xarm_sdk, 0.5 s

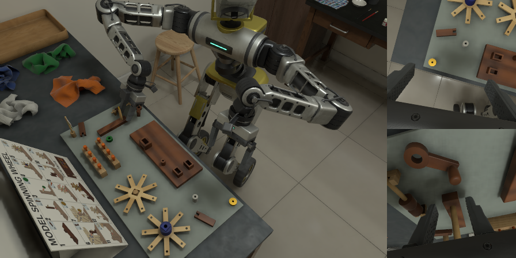R 441 -216 42, 49 -11 -87, 23 97 1, 44. L 477 270 220, 34 0 -94, -17 -98 -6, 110. Base. Camera 944 473 938, -52 -36 -77, -59 81 2
right.set_servo_cartesian([441.2, -216.3, 41.8, 179.6, 30.0, 166.5])
right.set_gripper_position(341)
left.set_servo_cartesian([476.6, 270.0, 220.4, -176.3, -19.7, -10.9])
left.set_gripper_position(850)
base.move(0.0, 0.0, 0.0)

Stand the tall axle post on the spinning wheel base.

right.set_servo_cartesian([449.0, -217.4, 27.5, 179.5, 30.1, 166.6])
left.set_servo_cartesian([476.5, 270.1, 220.6, -176.3, -19.7, -10.9])
